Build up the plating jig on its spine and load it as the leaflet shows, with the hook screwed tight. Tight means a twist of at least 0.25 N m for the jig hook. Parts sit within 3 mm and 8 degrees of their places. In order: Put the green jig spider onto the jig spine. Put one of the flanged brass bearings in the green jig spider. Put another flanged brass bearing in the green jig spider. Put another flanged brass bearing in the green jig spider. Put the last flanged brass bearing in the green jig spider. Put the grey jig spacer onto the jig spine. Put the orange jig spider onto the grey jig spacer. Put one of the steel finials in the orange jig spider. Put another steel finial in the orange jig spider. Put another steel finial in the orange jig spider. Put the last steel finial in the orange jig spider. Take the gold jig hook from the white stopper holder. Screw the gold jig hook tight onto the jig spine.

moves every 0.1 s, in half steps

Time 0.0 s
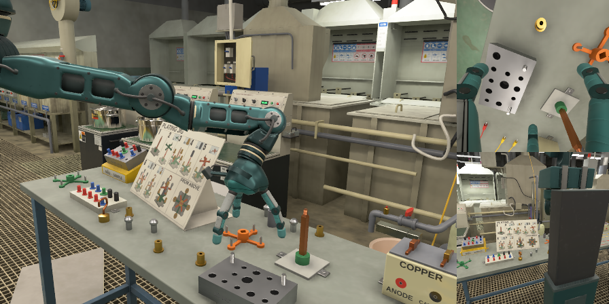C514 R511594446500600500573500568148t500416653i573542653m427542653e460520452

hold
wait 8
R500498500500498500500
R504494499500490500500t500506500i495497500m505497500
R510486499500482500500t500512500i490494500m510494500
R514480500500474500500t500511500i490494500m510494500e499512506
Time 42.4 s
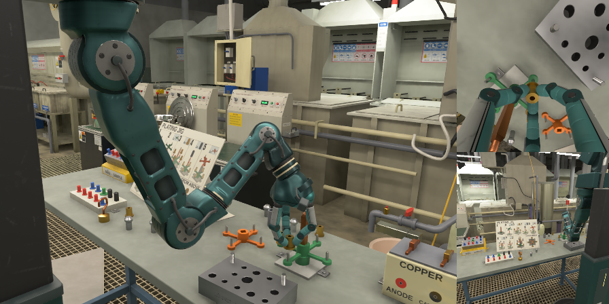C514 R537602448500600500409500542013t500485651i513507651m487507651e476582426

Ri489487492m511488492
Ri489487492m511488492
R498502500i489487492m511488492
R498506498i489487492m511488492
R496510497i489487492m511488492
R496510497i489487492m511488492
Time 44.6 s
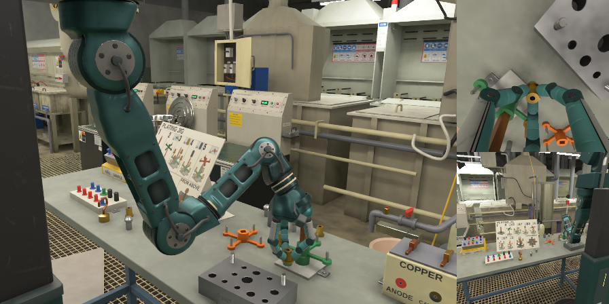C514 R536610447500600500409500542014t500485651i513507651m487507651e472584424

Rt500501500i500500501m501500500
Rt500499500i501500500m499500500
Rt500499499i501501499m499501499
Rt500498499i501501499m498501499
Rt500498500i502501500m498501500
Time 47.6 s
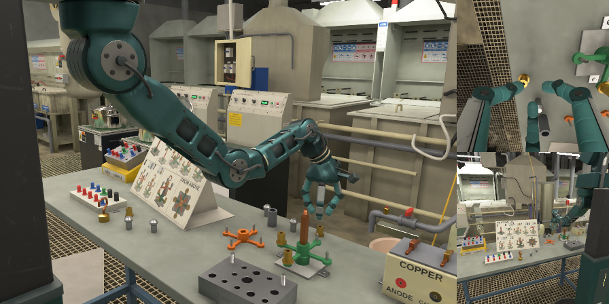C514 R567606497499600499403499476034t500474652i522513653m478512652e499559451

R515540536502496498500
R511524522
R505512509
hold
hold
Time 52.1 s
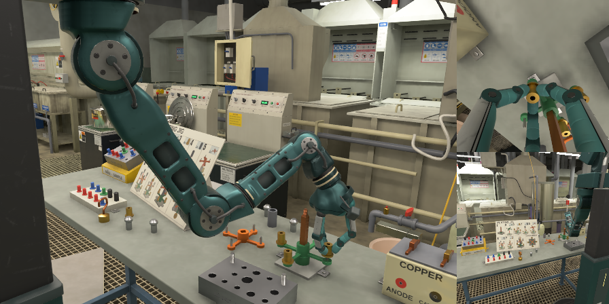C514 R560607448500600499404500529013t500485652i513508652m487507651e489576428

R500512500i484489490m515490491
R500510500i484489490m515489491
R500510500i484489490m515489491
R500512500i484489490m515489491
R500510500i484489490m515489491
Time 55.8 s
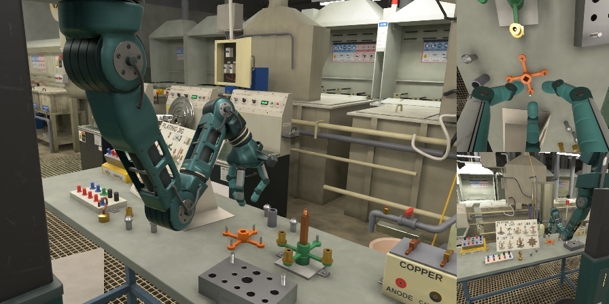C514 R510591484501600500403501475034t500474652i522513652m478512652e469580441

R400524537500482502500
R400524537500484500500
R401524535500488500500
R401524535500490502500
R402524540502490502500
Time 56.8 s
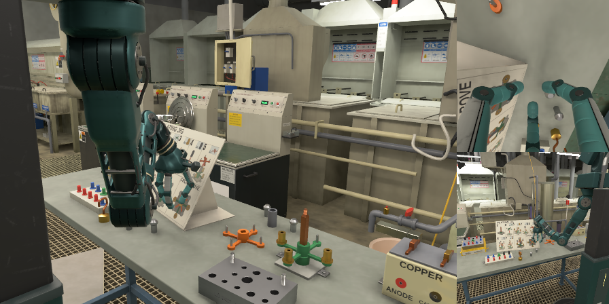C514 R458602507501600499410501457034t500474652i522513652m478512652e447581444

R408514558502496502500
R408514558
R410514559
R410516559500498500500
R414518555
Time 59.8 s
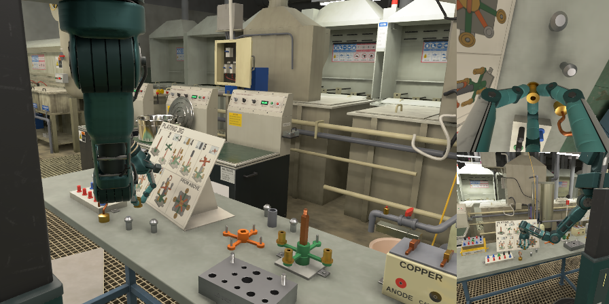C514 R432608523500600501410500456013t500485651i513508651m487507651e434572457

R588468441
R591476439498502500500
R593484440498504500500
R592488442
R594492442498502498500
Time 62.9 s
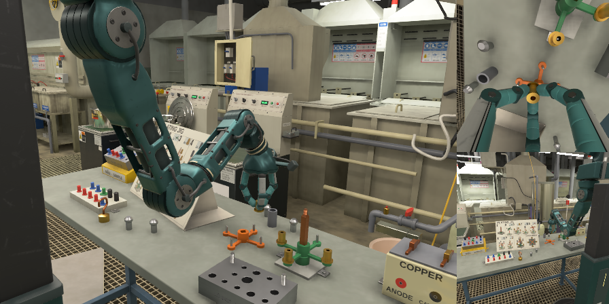C514 R522596490500600500416501445013t500485651i513508651m487507651e470568435

R500468500i484489490e498458498
Ri484489490e498474498
Ri484489490
Ri484489490
Ri484489490
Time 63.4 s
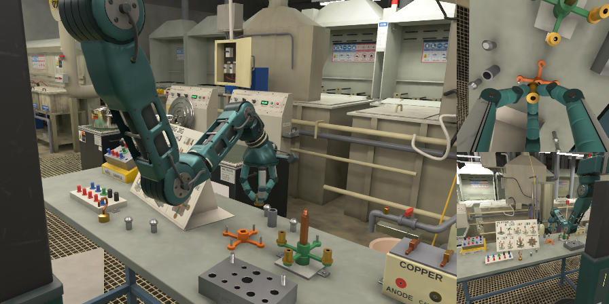C514 R522592490500600500416500445013t500485651i513508651m487507651e470563434

Ri484489490
Ri484489490
R512500498498502500500i484489490
R529502494498504502500i484489490
R550506488500510502500i484489490
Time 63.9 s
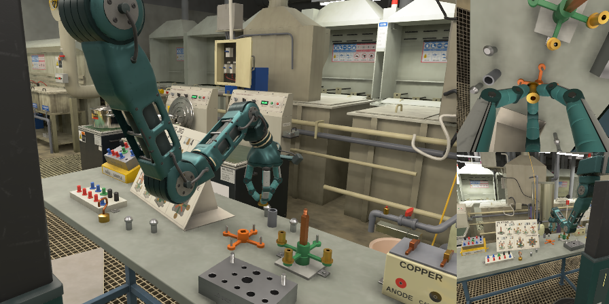C514 R526592489500600499415499447013t500485651i513508651m487507651e471562435

R569510485500514500500i484489490
R583514481500516500500i484488490
R594516476500516498500i484488490
R597518468500518498500i484488490
R592518462500518498500i484488490
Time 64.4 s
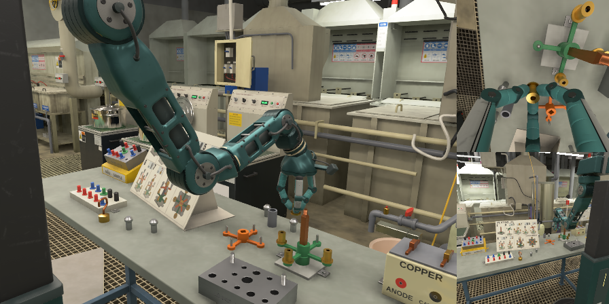C514 R549597483499600499408499460013t500485651i513508651m487507651e482558437

R575520453500518498500i484488490
R553520448500518498500i484488490
R530518454500516498500i484488490
R515514464500512498500i484488490
R503508478500508500500i484488490
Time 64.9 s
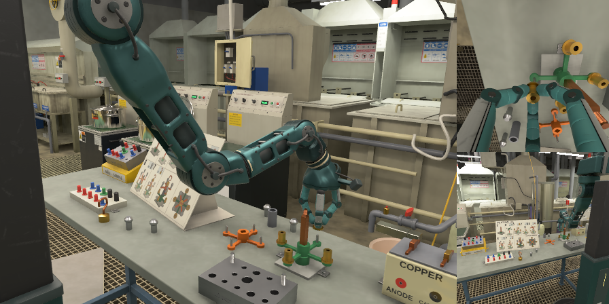C514 R560601472500600500404500473013t500485651i513508651m487507651e488556434

Ri484488490
Ri484488490
Ri484488490
Ri485488490
R500504500i485488490
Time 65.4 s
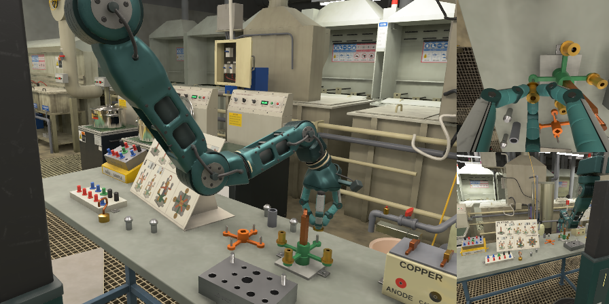C514 R560602472500600500403499474013t500485651i513508651m487507651e488556433

R500508500500500498500i485488490
R500510500i485488490
R498512500i485488490
R498512500i485488490
R500512500i485488490
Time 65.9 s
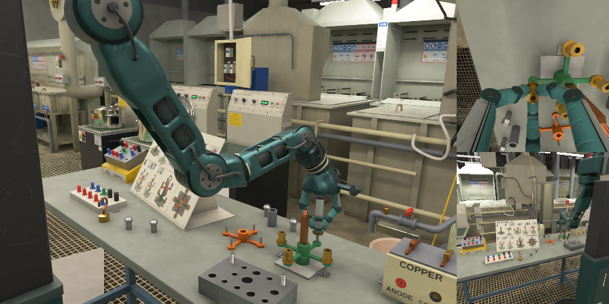C514 R560605472500600500403500474013t500485651i513508651m487507651e487557433

R500510500i485488490
R500510500i485488490
R500512500i485488490
R500512500i485488490
R500510500i485488490
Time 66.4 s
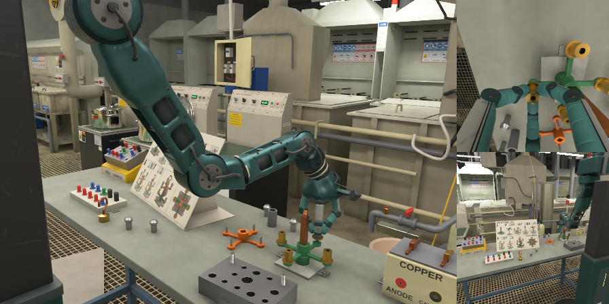C514 R560608472500600500403500474013t500485651i513508651m487507651e487557433

R500510500i485488490
R500512500i485488490
R500512500i485488490
R500510500i485488490
R500506500i485488490
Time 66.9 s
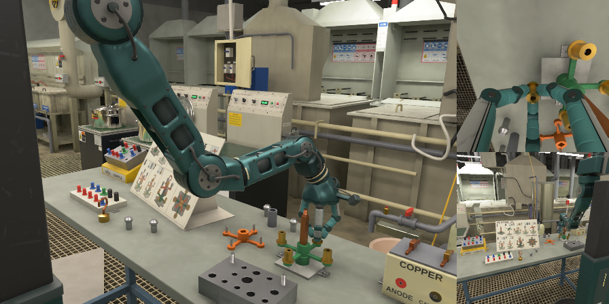C514 R560611472500600500403500474013t500485651i513508651m487507651e486557432

Ri485488490
Ri485487490
Ri485487490
Rt501511495i487489492m513492493
Rt500505498i494495497m506497497
Rt500499500i501500500m499500500
R500502500t500499500
Rt500498500i501501500m499501500
Rt500498500i502501500m498501500
Rt500496500i504502500m496502500
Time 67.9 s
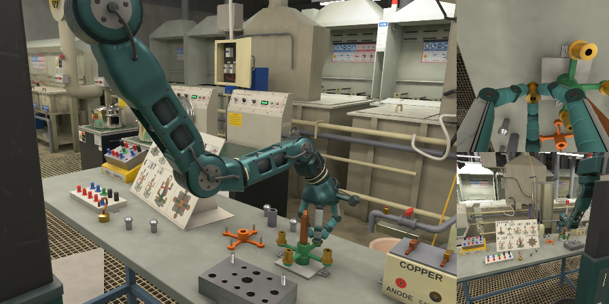C514 R560611472500600500403500474020t500482652i516509652m485509652e486557432

Rt500493500i506503500m494504500
Rm494503501
Rt500496501i504502501
R500498500
R500486500m499501500
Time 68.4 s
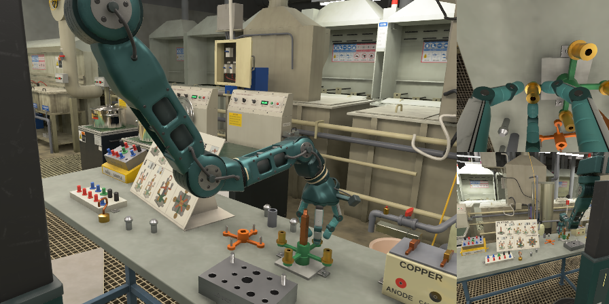C514 R560611471500600500403500474033t500475653i522513653m479512652e486557432

R500470502t500498500i502501500m498501500
R500456516500498500500t500496500i504502500m496502500
R500452534500496502500t500496500m496502500
R486462559500496502500
R469478581500496500500
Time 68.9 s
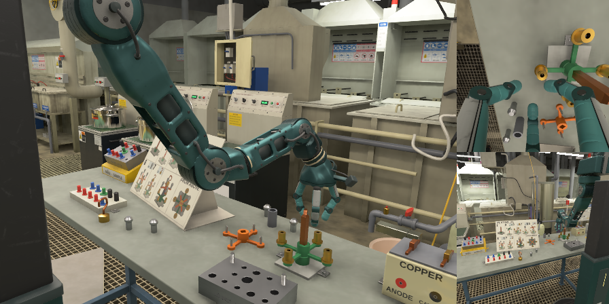C514 R558601480500600500404500472042t500470653i525515653m475515652e488555437

R454494591
R445502594500500500500
R440510591500504500500
R440512587
R445514582
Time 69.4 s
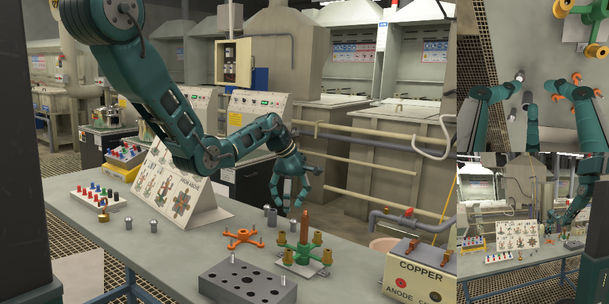C514 R543602504500600500404500473043t500470653i526515653m474515652e484552448

R450514574500502500500
R460510557
R470506541502502500500
R485504522
hold
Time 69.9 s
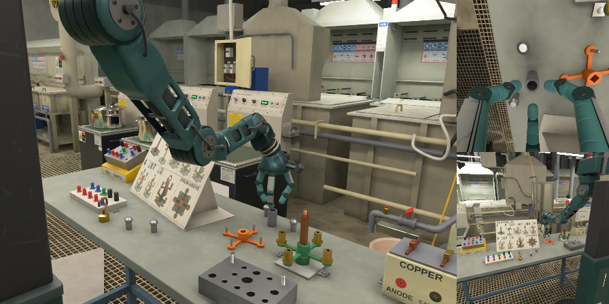C514 R535604516500600500403500474043t500470653i526515653m474515652e481548456

R500500500
hold
hold
R500512500
R502528500
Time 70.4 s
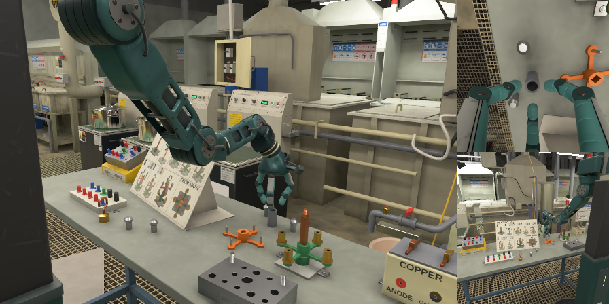C514 R535606516500600500403500474043t500470653i526515653m474515652e481548456

R502540500
R502542500t500502500i498499500m501499500
R500538500500500500500t500508500i493496500m506496500
R500530500t500512500i489494500m510494500
R500516500t500506500i496497500m505497500
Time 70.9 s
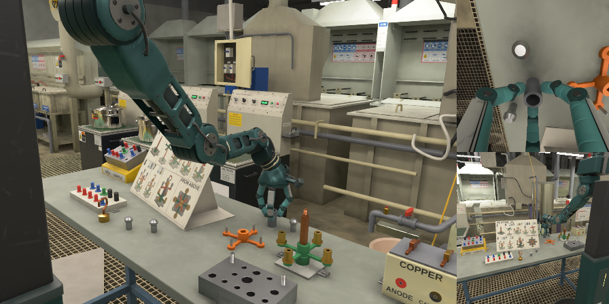C514 R535616516500600500403500474027t500479653i519511653m480511653e482547457

Rt500506498i492496497m507496497
Rt500510495i486492493m513492493
Rt500515492i481489488m519489489
Rt500514493i482489489
R500488500i482490490
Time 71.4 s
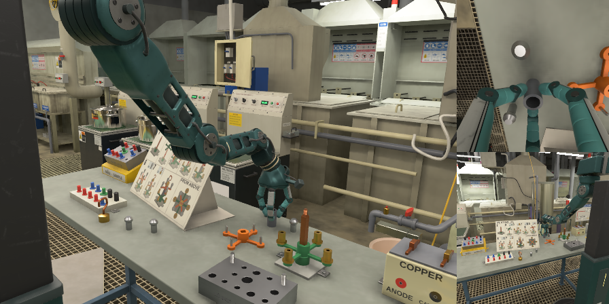C514 R535616516500600500403500474023t500481651i517510652m482510652e482547457

R500470498
R504450482500502500500
R507436461500504500500
R512428439500506500500
R516428425498508502500
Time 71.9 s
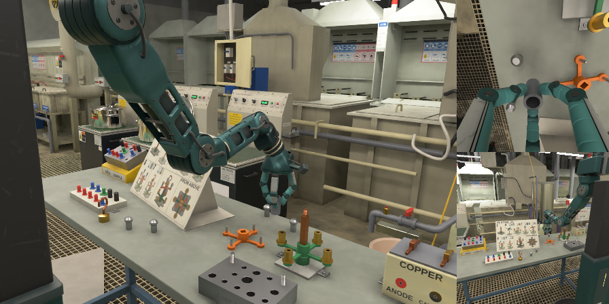C514 R537600506500600501403501477023t500481651i517510652m482510651e480552451

R519434416498510502500
R520438412498510502500
R520440410498510500500
R520442408500510500500
R521448404500512502500
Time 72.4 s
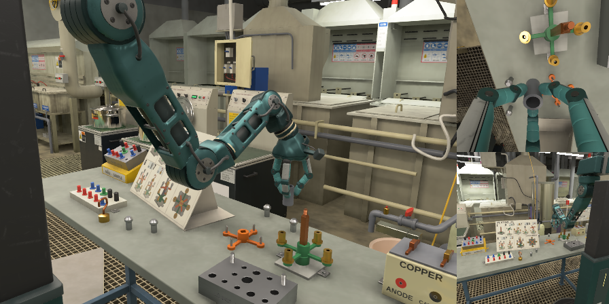C514 R542584483501600501401501486023t500481651i517510652m482510651e481556441

R523450402498512502500
R522458408498510502500
R519468416498508500500
R517480432498506500500
R513490449498506500500
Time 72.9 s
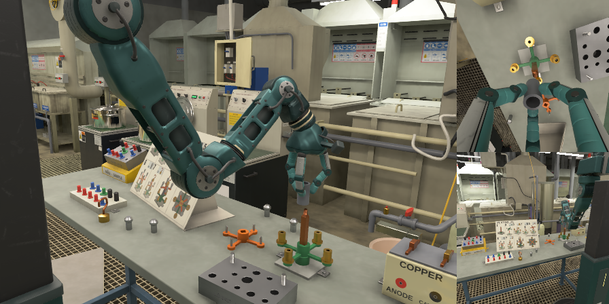C514 R547576462500600500400500494023t500481651i517510652m482510651e485558433

R508496473
R501498490
hold
hold
R500508500500500502500
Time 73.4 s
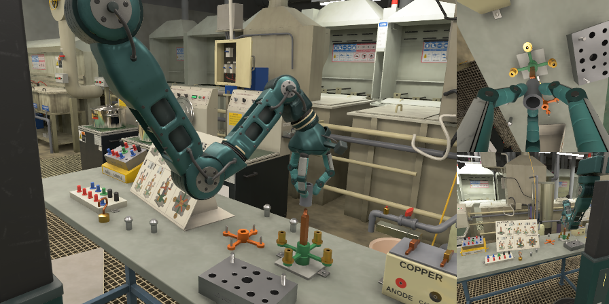C514 R548576459500600500400500495023t500481651i517510652m482510651e485558432

R502518500
R502522500
R500522500
R500522500
R500524500
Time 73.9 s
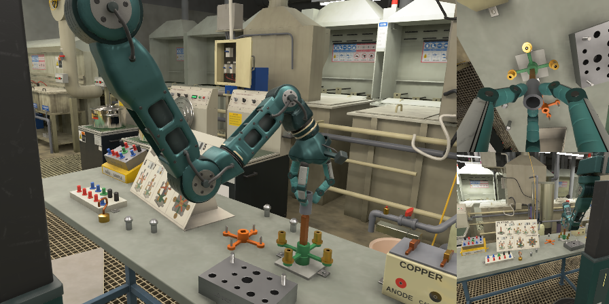C514 R548581459499600500400499495023t500481651i517510652m482510651e484559430

R500528500
R500534500
R500546500
R498558500
R498562500
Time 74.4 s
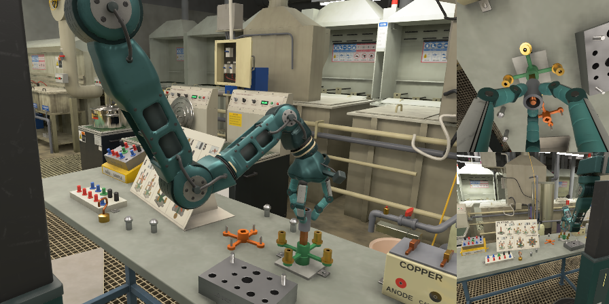C514 R548593459499600499400499495023t500481651i517510652m482510651e480561428

R500556500
R500544500
R500530500
R500516500
hold
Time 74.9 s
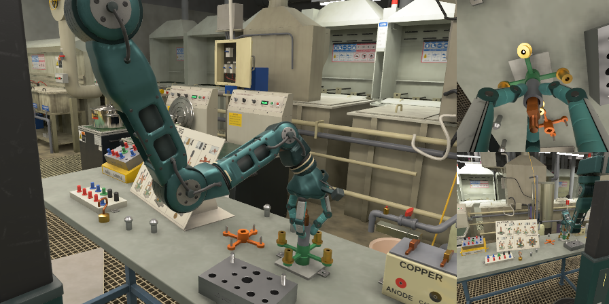C514 R548601459500600500400500495023t500481651i517510652m482510651e477563426

hold
Rt500506497i491495496m509495496
Rt500501500i499500500m501500500
Rt500499500i501500500m499500500
Rt500499500i501501500m499501500
Rt500498500i501501500m499501500
Rt500497500i502501500m498501500
Rt500492500i506504500m494504500
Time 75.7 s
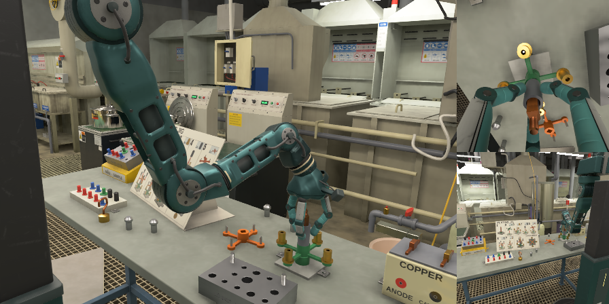C514 R548602459499600500400499495029t500478652i520511652m480512652e477563426

hold
Rm496502500
hold
R500490500
R500476500502500498500
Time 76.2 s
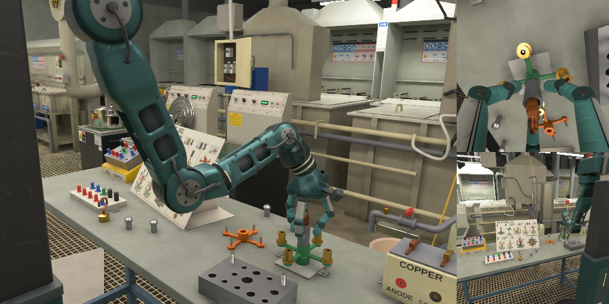C514 R548601459499600500400499495042t500471652i525515652m474515652e477563426

R500456500t500499500
R500436500
R497426504500498500500t500497500i502501500m498501500
R492432511500496502500
R479456523498492502500
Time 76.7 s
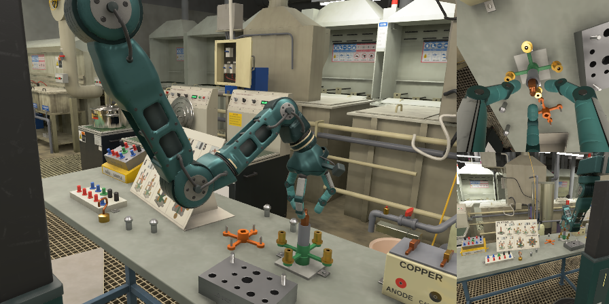C514 R547586460500600501400500494045t500469652i526515652m473516652e481561429

R462486541498486500500
R447518554500480500500
R436540560500478500500
R432550560500478500500
R432556556500478500500
